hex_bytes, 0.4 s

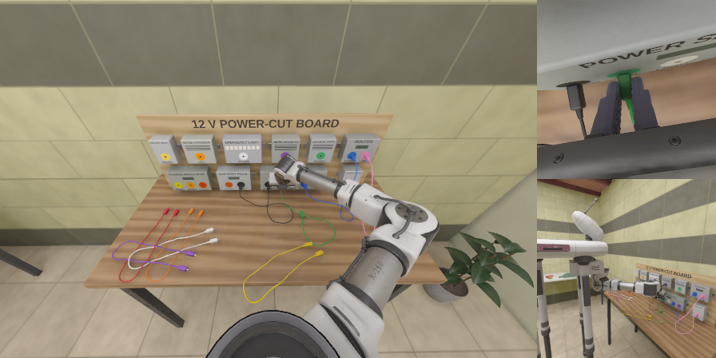R 57 564 614, -1 86 52, 100 0 1, 13. Base. Camera 1439, 0 65 76, 100 0 0

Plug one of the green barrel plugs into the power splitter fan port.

7B28037CD8008037F7C07805800800
